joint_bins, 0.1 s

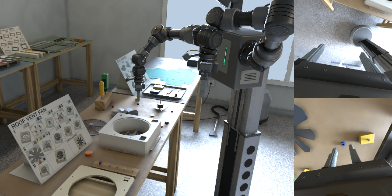R joints 76 76 -124 89 -43 -3 -56, 340 -602 54, 0 0 -100, -35 -94 1, 36. L joints 142 46 -121 130 -75 32 -49, 399 316 456, 0 0 -100, -61 -79 0, 110. Torso joints 929. Base. Camera 1057 1299 878, -35 -86 -38, -93 37 3

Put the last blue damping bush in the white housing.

124 125 128 124 132 129 128 84 128 128 128 127 128 128 128 255 128 128 128 128
